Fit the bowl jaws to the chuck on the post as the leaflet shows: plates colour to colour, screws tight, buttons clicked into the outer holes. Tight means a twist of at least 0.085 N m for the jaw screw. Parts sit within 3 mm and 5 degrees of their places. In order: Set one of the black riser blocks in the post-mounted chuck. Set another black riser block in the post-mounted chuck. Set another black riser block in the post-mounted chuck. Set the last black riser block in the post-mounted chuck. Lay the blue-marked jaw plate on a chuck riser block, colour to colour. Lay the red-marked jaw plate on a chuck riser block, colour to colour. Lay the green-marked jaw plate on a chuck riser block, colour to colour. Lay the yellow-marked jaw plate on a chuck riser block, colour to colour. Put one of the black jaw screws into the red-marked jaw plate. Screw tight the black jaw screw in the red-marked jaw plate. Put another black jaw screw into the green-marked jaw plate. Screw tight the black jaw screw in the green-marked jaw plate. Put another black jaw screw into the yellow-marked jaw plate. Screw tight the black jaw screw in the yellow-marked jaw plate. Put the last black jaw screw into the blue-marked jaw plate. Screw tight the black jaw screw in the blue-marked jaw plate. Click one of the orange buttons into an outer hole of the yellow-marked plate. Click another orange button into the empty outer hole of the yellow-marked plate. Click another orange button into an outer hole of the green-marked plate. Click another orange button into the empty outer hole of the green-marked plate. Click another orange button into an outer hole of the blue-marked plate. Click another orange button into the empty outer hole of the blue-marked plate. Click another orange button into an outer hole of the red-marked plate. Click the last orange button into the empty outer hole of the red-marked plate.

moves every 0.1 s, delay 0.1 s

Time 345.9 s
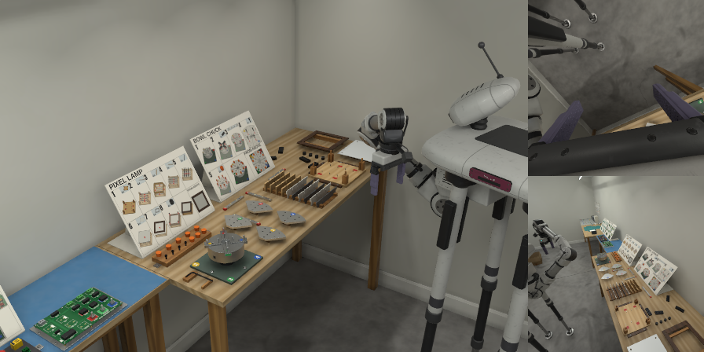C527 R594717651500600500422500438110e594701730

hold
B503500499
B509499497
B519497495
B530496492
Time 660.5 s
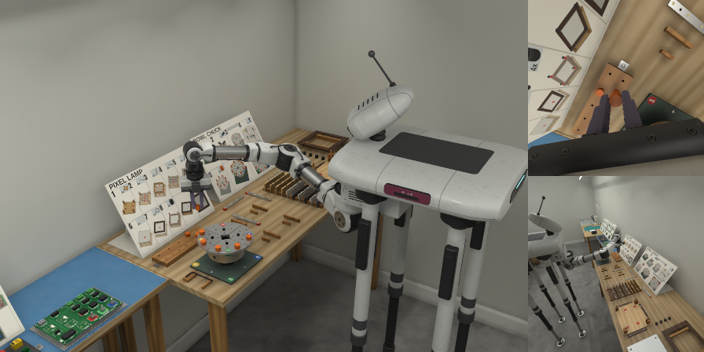C527 R434769722499600501599500515019e520728744

R539482470
R542490468
R544496467
R544500466
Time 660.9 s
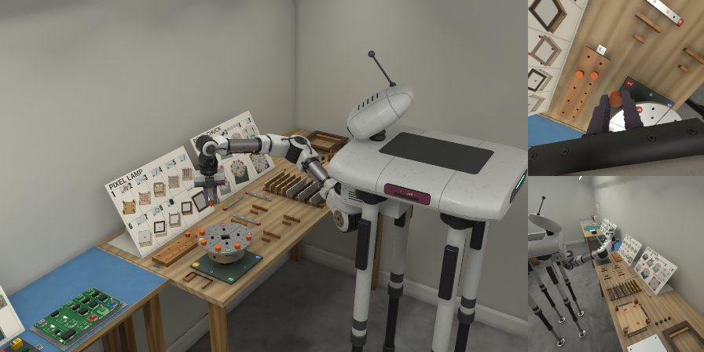C527 R450762710500600501599500515019e530724749

R544500466
R543500467
R540501469e514498506
R534502474
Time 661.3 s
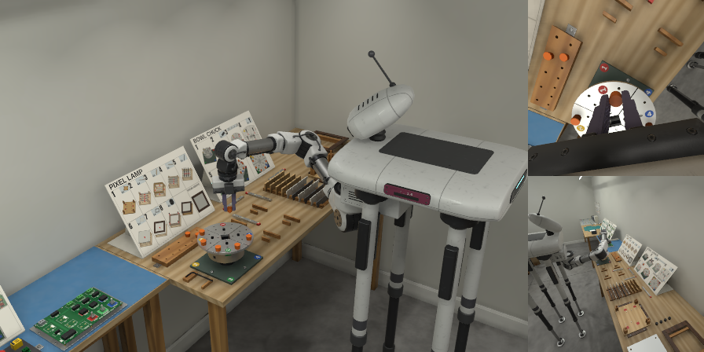C527 R468762696500600502599500515019e537721751

R527504479
R518509486
R511515491
R505517496
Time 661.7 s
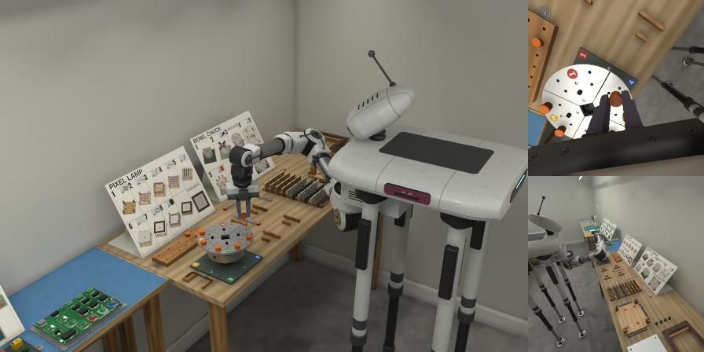C527 R478765689500600501599499515019e540721752

R501515499
R500509500
hold
hold
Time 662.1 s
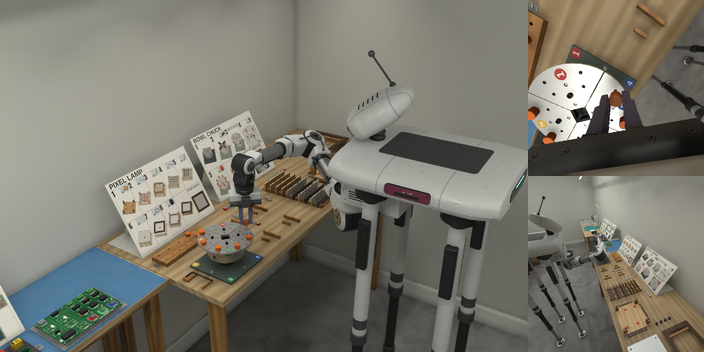C527 R479770688501600501599499515019e540723753

hold
R499505500
R499510500
R500510500
R500508500
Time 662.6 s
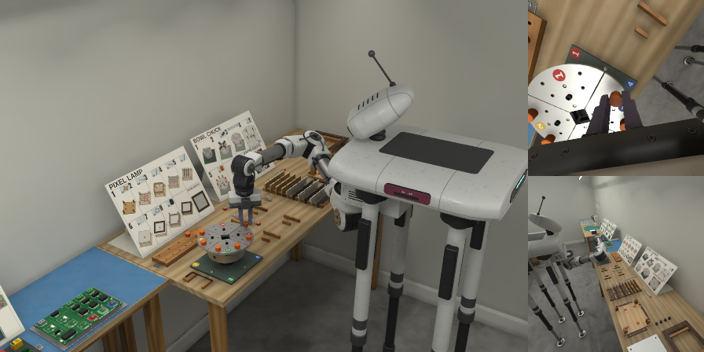C527 R479773688501600501599499515019e539724753

R500508500
R500510500
R500513500
R500516500
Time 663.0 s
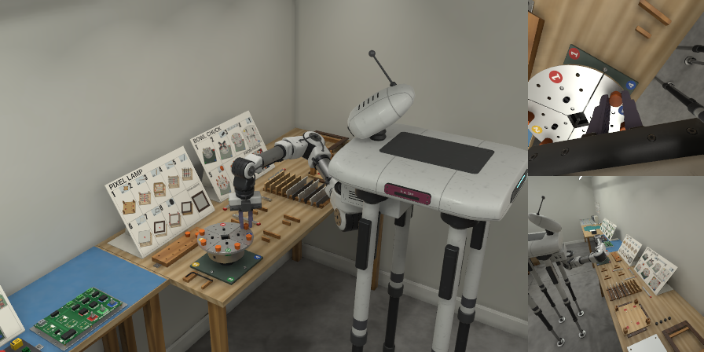C527 R479774688500600501599500515019e539724753

hold
hold
R500505500
R500500500
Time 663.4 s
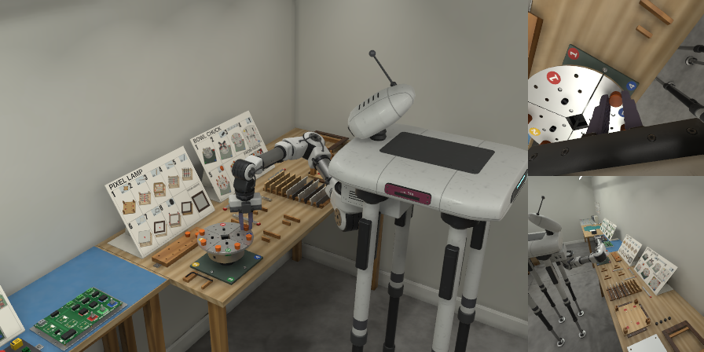C527 R479775688500600501599500515019e539725754

R500499500
hold
hold
R500499500500500500511
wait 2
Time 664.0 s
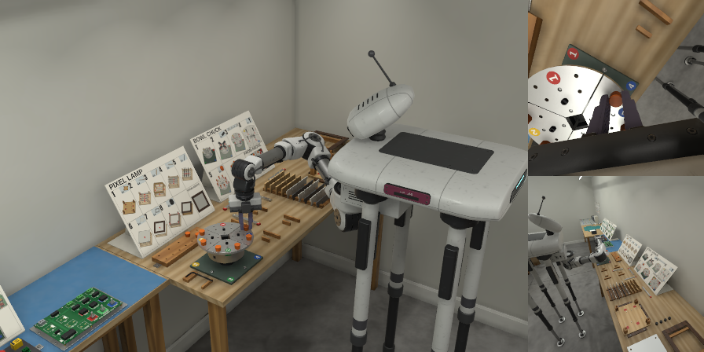C527 R479775688501600501599499515019e539724753

R500499500
hold
hold
R500495500e499502500
R500486500
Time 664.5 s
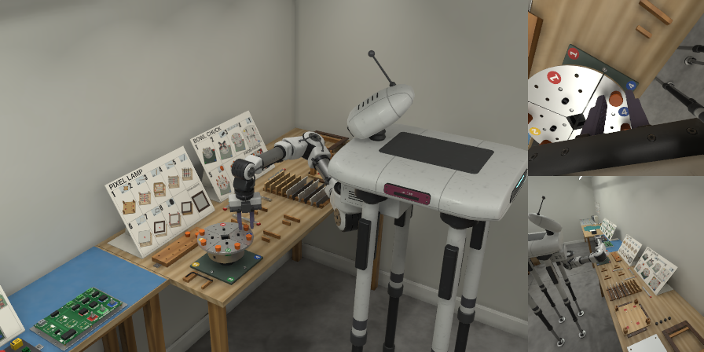C527 R479775688501600501599499515030e539724753

R497481501
R493481503500498500500
R486486507500497500500
R477493512500496500500
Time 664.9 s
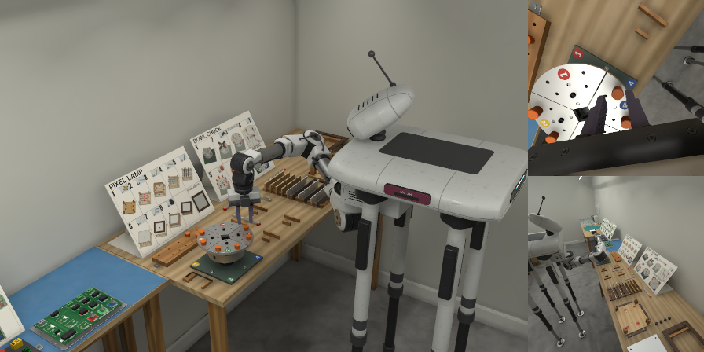C527 R477767689501600501599499517030e538722752

R469498518500495500500
R461500521500493500500
R456501524500492500500
R454501525500492500500e476511492
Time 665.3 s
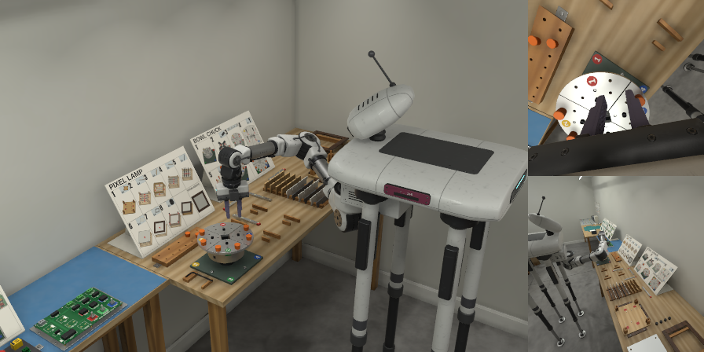C527 R463766696501600501597499525030e531724750

R453501525500492501500
R453501525500492501500
R456503524500492501500
R460507522500493501500
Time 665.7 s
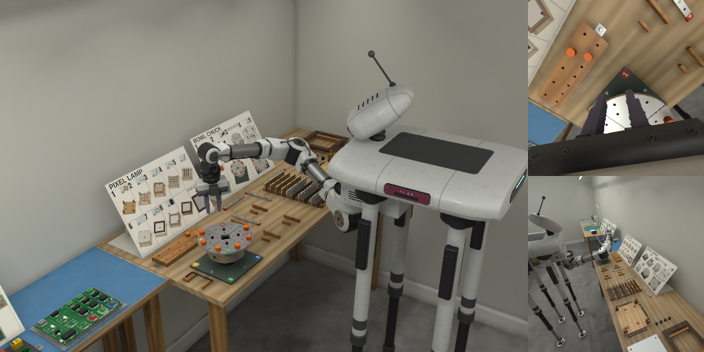C527 R444766706501600500593500536030e521728745

R467514517501494501500
R476523513501495500500
R485530508
R492534504500499501500
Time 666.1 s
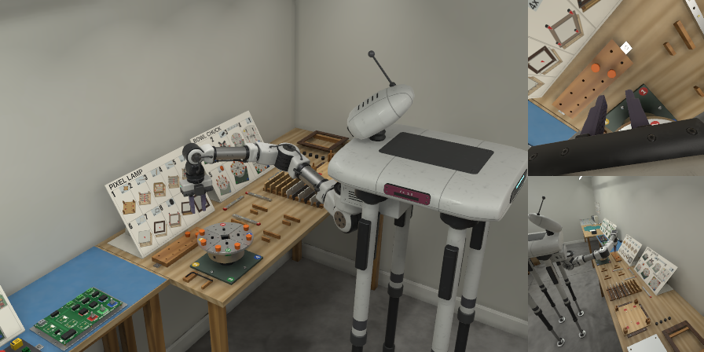C527 R432771712500600500590500543030e515731742

R496531501
R499524501
R500514500
R501506500
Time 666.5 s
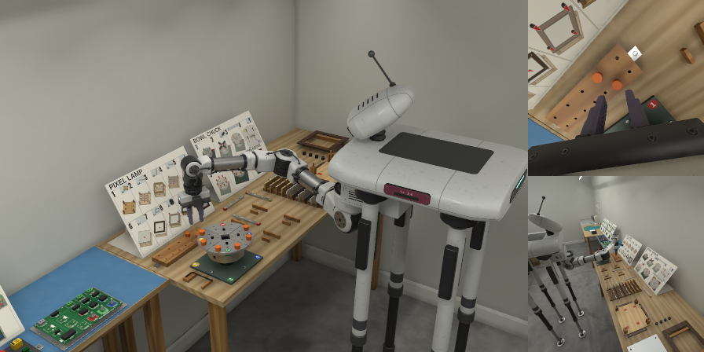C527 R430784714500600500590500544030e514737743

R500501500
hold
hold
R500509500
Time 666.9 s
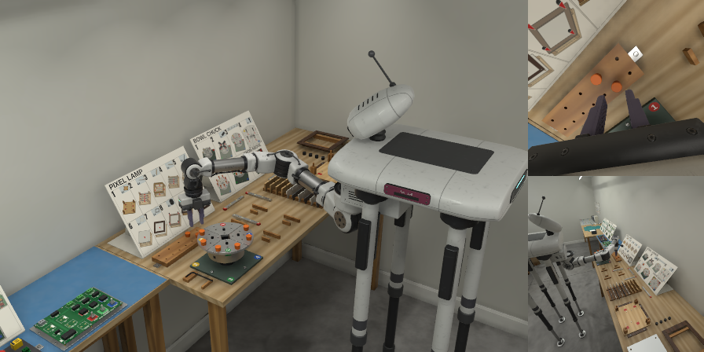C527 R430785714500600500590500544030e514738743

R501518500
R501524500
R501524500
R500520500
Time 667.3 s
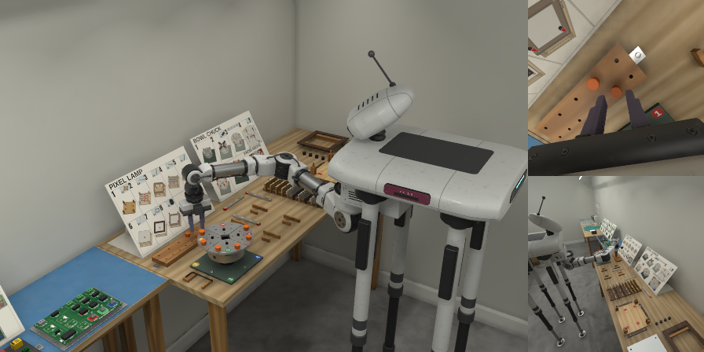C527 R430793714500600500590500544030e515742744

R500515501
R500508500
hold
hold
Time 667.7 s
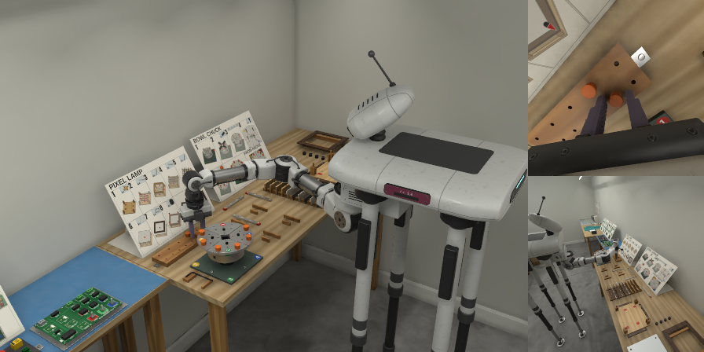C527 R430797714500600500590500544030e515744744

R500500500500499500470
hold
hold
hold
hold
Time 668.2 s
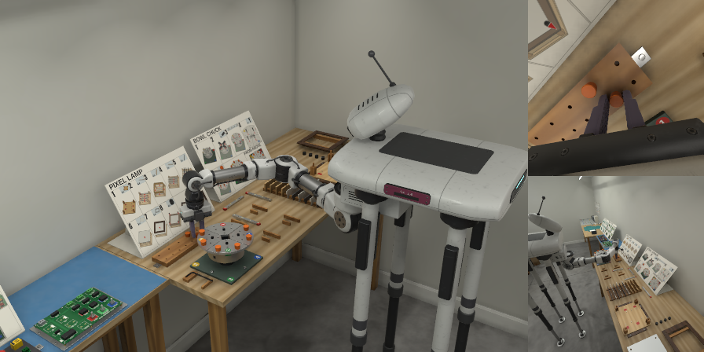C527 R430798714500600500590500544020e515744744

hold
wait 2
R500490500
R500479500
R501466499
